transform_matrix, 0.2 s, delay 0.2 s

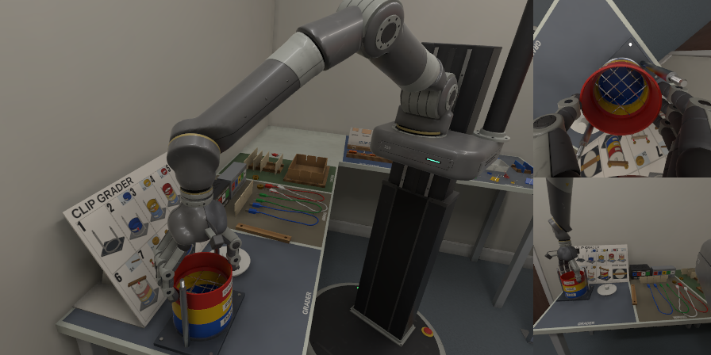R 728 -129 135, 0 0 -100, 97 -25 0, 123, tips 0 -76 176, 30 65 178, 0 70 178, -30 65 179. Base. Camera 1002 323 601, -65 -64 -42, -72 69 5
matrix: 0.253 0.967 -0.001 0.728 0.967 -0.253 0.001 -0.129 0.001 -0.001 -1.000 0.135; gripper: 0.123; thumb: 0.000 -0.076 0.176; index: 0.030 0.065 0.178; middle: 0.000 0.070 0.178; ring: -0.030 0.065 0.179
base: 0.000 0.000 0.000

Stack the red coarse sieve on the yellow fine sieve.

matrix: 0.253 0.967 -0.001 0.728 0.967 -0.253 0.001 -0.129 0.001 -0.001 -1.000 0.134; gripper: 0.129; thumb: 0.000 -0.084 0.178; index: 0.030 0.097 0.175; middle: 0.000 0.078 0.181; ring: -0.030 0.102 0.172
base: 0.000 0.000 0.001
